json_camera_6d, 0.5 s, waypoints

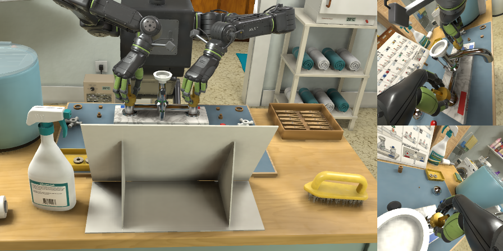R -184 -94 1421, -6 86 50, -65 34 -67, 30, tips 11 24 124, 24 69 125, 5 70 126, -10 40 60, -21 40 54. L 16 -92 1444, -7 86 50, 65 -34 68, 30, tips 20 -24 124, 24 -69 126, 5 -70 125, -10 -40 60, -21 -39 54. Base. Camera 744, 7 -86 -50
{"right": {"position": [-0.184, -0.094, 1.421], "rotation": [0.755, 0.365, -0.545, -0.653, 0.345, -0.674], "gripper": 0.030, "thumb": [0.011, 0.024, 0.124], "index": [0.024, 0.069, 0.125], "middle": [0.005, 0.070, 0.126], "ring": [-0.010, 0.040, 0.060], "little": [-0.021, 0.040, 0.054]}, "left": {"position": [0.016, -0.092, 1.444], "rotation": [-0.757, -0.373, 0.536, 0.650, -0.342, 0.679], "gripper": 0.030, "thumb": [0.020, -0.024, 0.124], "index": [0.024, -0.069, 0.126], "middle": [0.005, -0.070, 0.125], "ring": [-0.010, -0.040, 0.060], "little": [-0.021, -0.039, 0.054]}, "base": [0.000, 0.000, 0.000]}

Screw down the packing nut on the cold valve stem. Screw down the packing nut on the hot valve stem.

{"right": {"position": [-0.185, -0.094, 1.420], "rotation": [0.786, 0.350, -0.510, -0.616, 0.362, -0.700], "gripper": 0.032, "thumb": [0.011, 0.022, 0.124], "index": [0.024, 0.072, 0.125], "middle": [0.005, 0.072, 0.126], "ring": [-0.010, 0.040, 0.059], "little": [-0.021, 0.040, 0.053]}, "left": {"position": [0.015, -0.093, 1.445], "rotation": [-0.784, -0.360, 0.505, 0.616, -0.357, 0.702], "gripper": 0.032, "thumb": [0.020, -0.022, 0.125], "index": [0.024, -0.072, 0.125], "middle": [0.005, -0.072, 0.125], "ring": [-0.010, -0.040, 0.060], "little": [-0.021, -0.039, 0.053]}, "base": [0.000, 0.000, 0.000]}
